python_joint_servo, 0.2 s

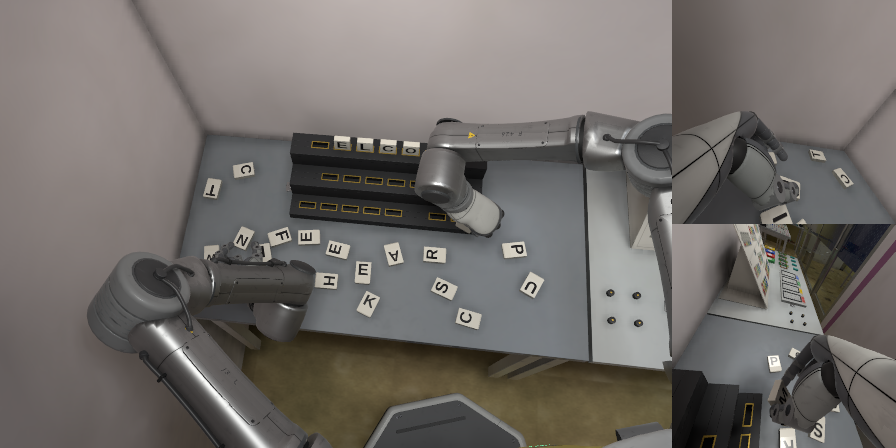R joints 92 33 -102 82 -81 93 21, 571 -110 993, 26 -1 -96, -65 -74 -17, 15, tips 15 28 134, 16 73 136, 7 47 69, -11 45 61. L joints 93 56 -133 117 -160 79 35, 615 373 965, 79 -17 -59, -18 -98 4, 20, tips 14 -25 134, 17 -76 136, 7 -47 80, -11 -43 71. Torso joints 813. Base. Camera 198 185 2088, 35 -1 -94, -19 -98 -6
right.servo_j([1.607, 0.571, -1.776, 1.434, -1.415, 1.615, 0.359])
right.gripper.move(0.015)
right.move_thumb(0.015, 0.028, 0.134)
right.move_index(0.016, 0.073, 0.136)
right.move_middle(0.007, 0.047, 0.069)
right.move_ring(-0.011, 0.045, 0.061)
left.servo_j([1.623, 0.971, -2.316, 2.040, -2.793, 1.374, 0.608])
left.gripper.move(0.020)
left.move_thumb(0.014, -0.025, 0.134)
left.move_index(0.017, -0.076, 0.136)
left.move_middle(0.007, -0.047, 0.080)
left.move_ring(-0.011, -0.043, 0.071)
torso.move(0.813)
base.move(0.000, 0.000, 0.000)

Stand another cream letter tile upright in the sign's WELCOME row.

right.servo_j([1.708, 0.432, -1.836, 1.298, -1.544, 1.666, 0.343])
right.gripper.move(0.000)
right.move_thumb(0.017, 0.049, 0.128)
right.move_index(0.019, 0.052, 0.130)
right.move_middle(0.007, 0.048, 0.068)
right.move_ring(-0.011, 0.046, 0.061)
left.servo_j([1.549, 1.142, -2.249, 2.015, -2.777, 1.262, 0.383])
left.move_thumb(0.015, -0.025, 0.134)
left.move_index(0.016, -0.076, 0.136)
